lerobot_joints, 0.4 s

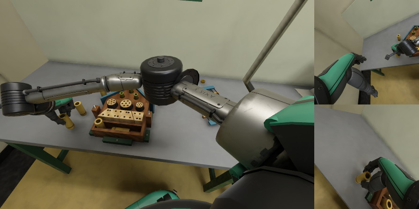R joints 86 -4 -93 71 46 -85 93, 531 131 89, -3 2 -100, 97 -24 -4, 23, tips 15 28 124, 24 67 126, 6 66 125, -10 42 57, -22 41 52. L joints 107 85 -62 117 94 -91 24, 410 330 397, 0 0 -100, -99 16 0, 96, tips 15 12 123, 21 -106 124, 4 -106 125, -13 -107 122, -28 -104 102. Torso joints 272. Base. Head -28 43. Camera 115 -39 504, 58 -34 -74, -46 -88 4
{"right_j1.pos": 85.6, "right_j2.pos": -4.1, "right_j3.pos": -92.7, "right_j4.pos": 70.9, "right_j5.pos": 46.2, "right_j6.pos": -85.1, "right_j7.pos": 93.1, "right_grip.pos": 24, "right_thumb_x.pos": 15.2, "right_thumb_y.pos": 28.1, "right_thumb_z.pos": 124.4, "right_index_x.pos": 23.7, "right_index_y.pos": 66.8, "right_index_z.pos": 125.6, "right_middle_x.pos": 6.0, "right_middle_y.pos": 66.3, "right_middle_z.pos": 125.2, "right_ring_x.pos": -10.1, "right_ring_y.pos": 42.1, "right_ring_z.pos": 57.1, "right_little_x.pos": -21.8, "right_little_y.pos": 40.9, "right_little_z.pos": 51.6, "left_j1.pos": 107.3, "left_j2.pos": 84.6, "left_j3.pos": -61.6, "left_j4.pos": 116.9, "left_j5.pos": 94.4, "left_j6.pos": -91.2, "left_j7.pos": 24.5, "left_grip.pos": 100, "left_thumb_x.pos": 15.1, "left_thumb_y.pos": 12.0, "left_thumb_z.pos": 123.1, "left_index_x.pos": 21.1, "left_index_y.pos": -105.7, "left_index_z.pos": 124.2, "left_middle_x.pos": 4.0, "left_middle_y.pos": -106.2, "left_middle_z.pos": 125.3, "left_ring_x.pos": -12.5, "left_ring_y.pos": -106.9, "left_ring_z.pos": 121.5, "left_little_x.pos": -28.1, "left_little_y.pos": -104.4, "left_little_z.pos": 102.2, "t1.pos": 271.8, "forward.pos": 0.0, "left.pos": 0.0, "turn_left.pos": 0.0, "pan.pos": -27.8, "tilt.pos": 43.0}

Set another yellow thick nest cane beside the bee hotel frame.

{"right_j1.pos": 84.2, "right_j2.pos": -4.1, "right_j3.pos": -93.4, "right_j4.pos": 70.4, "right_j5.pos": 44.9, "right_j6.pos": -83.8, "right_j7.pos": 93.7, "right_grip.pos": 9, "right_thumb_x.pos": 16.2, "right_thumb_y.pos": 33.6, "right_thumb_z.pos": 123.0, "right_index_x.pos": 22.7, "right_index_y.pos": 63.8, "right_index_z.pos": 124.6, "right_middle_x.pos": 6.0, "right_middle_y.pos": 64.8, "right_middle_z.pos": 124.7, "right_ring_x.pos": -10.1, "right_ring_y.pos": 42.1, "right_ring_z.pos": 58.1, "right_little_x.pos": -20.8, "right_little_y.pos": 40.9, "right_little_z.pos": 53.1, "left_j1.pos": 107.3, "left_j2.pos": 84.6, "left_j3.pos": -61.6, "left_j4.pos": 116.9, "left_j5.pos": 94.4, "left_j6.pos": -91.2, "left_j7.pos": 24.5, "left_grip.pos": 100, "left_thumb_x.pos": 15.1, "left_thumb_y.pos": 12.0, "left_thumb_z.pos": 123.1, "left_index_x.pos": 21.1, "left_index_y.pos": -105.7, "left_index_z.pos": 124.2, "left_middle_x.pos": 4.0, "left_middle_y.pos": -106.2, "left_middle_z.pos": 125.3, "left_ring_x.pos": -12.5, "left_ring_y.pos": -106.9, "left_ring_z.pos": 121.5, "left_little_x.pos": -28.1, "left_little_y.pos": -104.4, "left_little_z.pos": 102.2, "t1.pos": 271.8, "forward.pos": 0.0, "left.pos": -0.1, "turn_left.pos": 0.0, "pan.pos": -27.8, "tilt.pos": 42.9}
